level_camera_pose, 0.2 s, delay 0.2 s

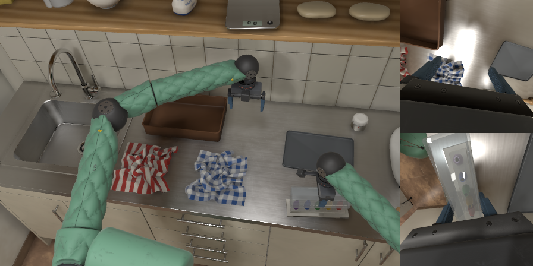R 316 1250 650, 0 100 1, 7 -1 100, 53. L 76 1131 998, 0 100 0, 98 0 -20, 110. Base. Camera 1351, -8 79 61, 100 10 0
R579813412500600501507499600053 L519783500500600500598500480110 B500500500

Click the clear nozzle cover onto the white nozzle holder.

R579823413500600500507500600040
